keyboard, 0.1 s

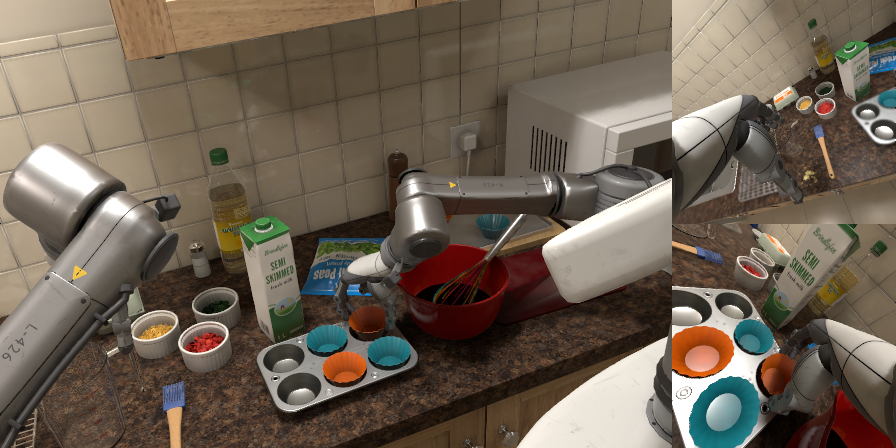R -13 686 861, 0 100 0, -81 0 58, 67, tips 12 8 134, 26 91 135, 7 92 135, -11 45 67. L -303 424 580, 0 100 0, 50 0 -86, 104, tips 9 10 133, 25 -112 135, 7 -113 135, -11 -113 131. Base. Camera 735, -5 49 87, 99 10 0

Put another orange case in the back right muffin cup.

R> x14
